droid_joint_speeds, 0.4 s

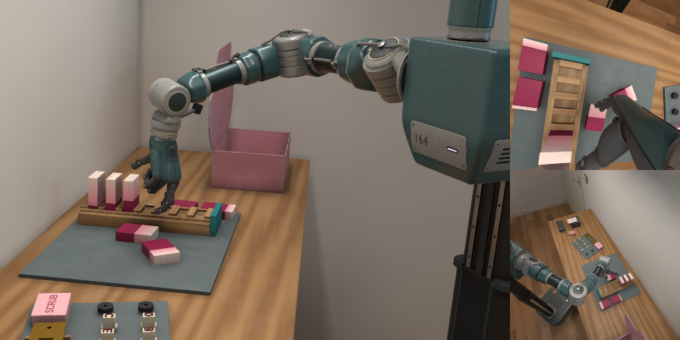R joints 50 89 -66 96 81 -69 -109, 418 -550 122, 36 -60 -71, -30 65 -70, 96, tips 15 -12 123, 23 106 124, 7 106 125, -10 40 66, -21 40 59. Torso joints 775. Base. Camera 877 854 592, -44 -85 -28, -89 45 5

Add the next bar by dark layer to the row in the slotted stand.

[-0.10, 0.11, -0.06, -0.14, 0.82, 0.64, 0.36, 0.00, 0.000, 0.000, 0.000, 0.000, 0.000, 0.000, 0.000, 0.000, 0.000, 0.000, 0.000, 0.000, 0.000, 0.000, 0.000, 0.000, 0.000, 0.000, 0.000]
